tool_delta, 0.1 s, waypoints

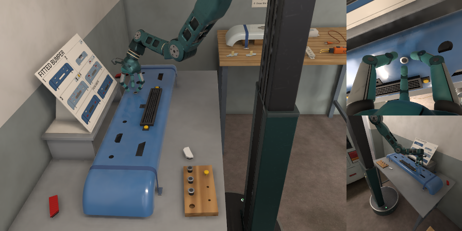R -236 701 1290, -6 100 2, 80 4 60, 35, tips 0 -25 152, 22 13 152, -23 13 153. Base. Camera 845, -3 56 83, 100 6 0

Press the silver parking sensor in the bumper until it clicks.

R509494503503508500501t500499500i499500500m500500500 B500500500
